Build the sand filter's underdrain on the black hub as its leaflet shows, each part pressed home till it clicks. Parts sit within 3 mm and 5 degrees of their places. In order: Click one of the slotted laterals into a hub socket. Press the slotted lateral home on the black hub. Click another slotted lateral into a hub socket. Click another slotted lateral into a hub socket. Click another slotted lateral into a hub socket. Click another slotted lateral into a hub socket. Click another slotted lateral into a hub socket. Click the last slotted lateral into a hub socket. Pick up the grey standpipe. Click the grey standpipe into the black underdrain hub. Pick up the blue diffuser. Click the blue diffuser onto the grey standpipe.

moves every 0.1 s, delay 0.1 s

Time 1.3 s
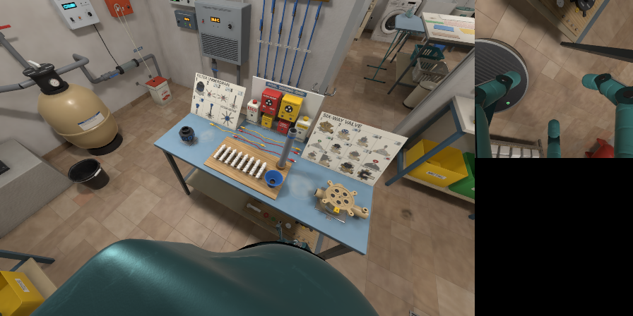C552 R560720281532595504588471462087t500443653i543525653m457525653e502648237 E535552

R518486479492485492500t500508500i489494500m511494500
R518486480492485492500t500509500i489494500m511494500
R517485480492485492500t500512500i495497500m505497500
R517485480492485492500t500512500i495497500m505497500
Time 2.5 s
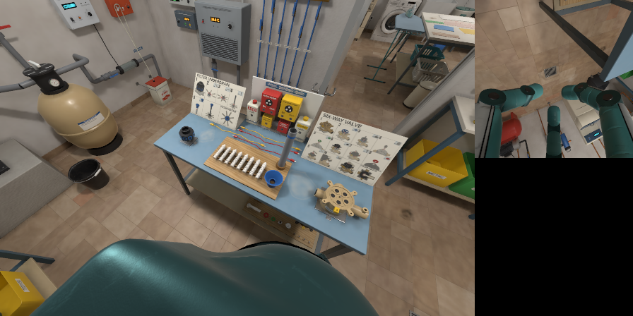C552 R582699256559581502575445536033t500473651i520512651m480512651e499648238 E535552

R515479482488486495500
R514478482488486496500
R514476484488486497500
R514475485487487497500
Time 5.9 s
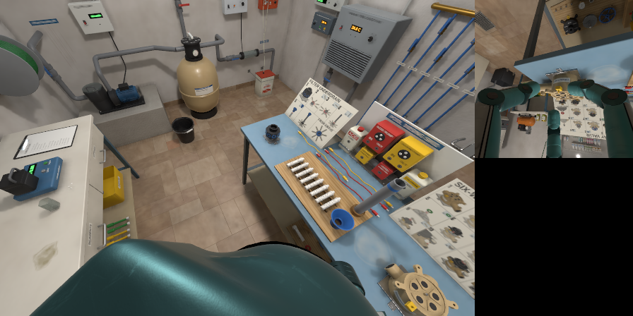C552 R594670234564577494538475589044t500470653i526515652m474515652e505649241 E535552

B500500587
B500500587
B500500586
B500500583
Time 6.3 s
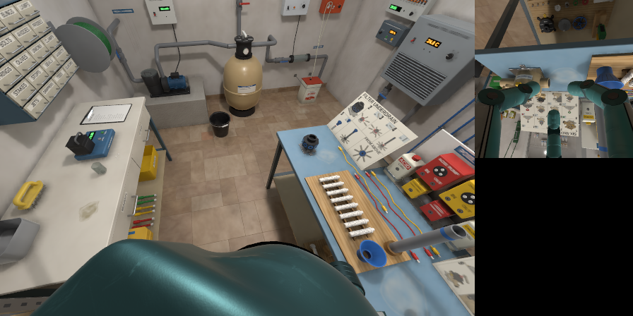C552 R594670234564577494538475589044t500470653i526515652m474515652e505649240 E535552

B500500580
B500500577
B500500573
B500500568
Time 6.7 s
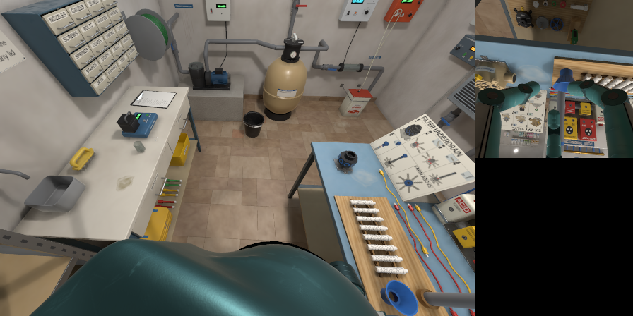C552 R594670234564577494538475589044t500470653i526515652m474515652e505649240 E535552

B500500563
B500500557
B500500551
R501500499 B500500545
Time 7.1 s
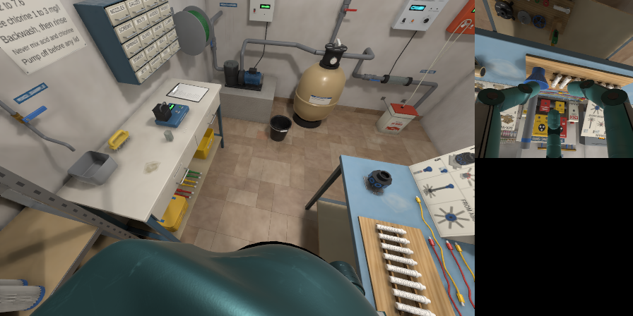C552 R594670234564577494538475589044t500470653i526515652m474515652e505649241 E535552

B500500538
B500500530
B500500522
B500500515
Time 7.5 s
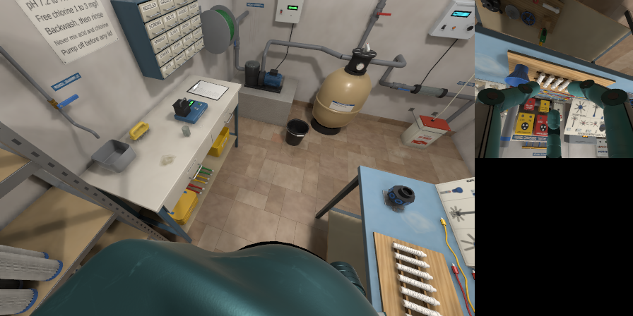C552 R594670234564577494538475589044t500470653i526515652m474515652e505649241 E535552

R500500499 B500500508
B502500502
B507500500
B514500499
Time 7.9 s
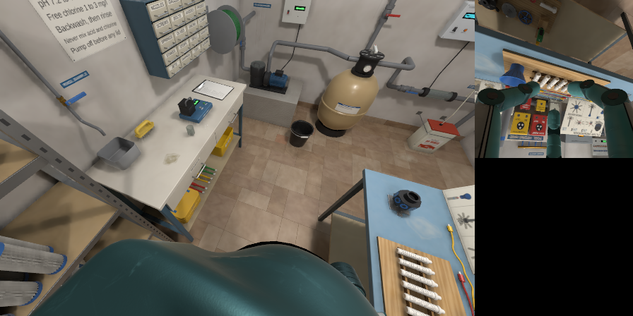C552 R594670234564577494538475589044t500470653i526515652m474515652e505649241 E535552

R501500502 B520500499
B527500500
B533500500
B539500500
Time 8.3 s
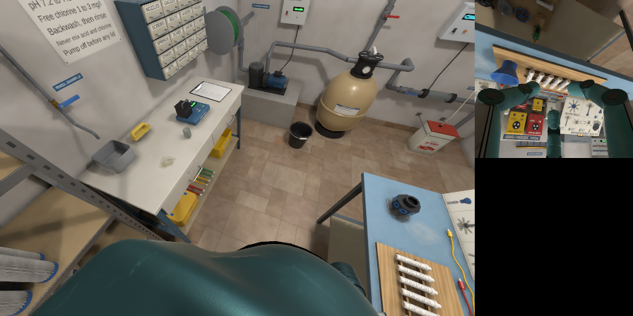C552 R594670234564577494538475589044t500470653i526515652m474515652e504649240 E535552

B544500500
B550500500
B555500500
B560500500
